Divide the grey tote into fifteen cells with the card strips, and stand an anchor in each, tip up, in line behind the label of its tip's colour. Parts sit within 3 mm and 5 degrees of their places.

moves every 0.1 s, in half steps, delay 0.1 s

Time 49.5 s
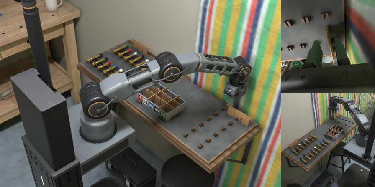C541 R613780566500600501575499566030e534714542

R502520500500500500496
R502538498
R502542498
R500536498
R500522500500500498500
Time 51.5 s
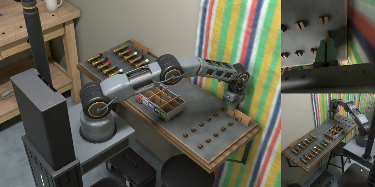C541 R614789565501600501575499566002e535718542

R500460500
R496424501
R477414502500496500500
R457428503500492500500
R449452504500480500500
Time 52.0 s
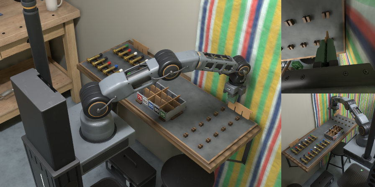C541 R612777566501600501575499567002e532710542

R447476503500468502500
R444492505500462502500
R438496506500462500500
R432498505500464500500
R430500505500464500500
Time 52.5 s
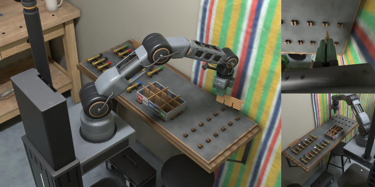C541 R595770567501600501550499587002e518689541

R430502505500462500500
R430500506500462502500
R430500506500462502500
R430500506500462500500
R428500506500464500500
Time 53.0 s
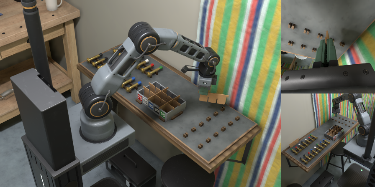C541 R575770569501600501516499599002e506678540

R430500505500464500500
R430502505500462502500
R428502504500462502500
R430500506500464500500
R430500506500464500500
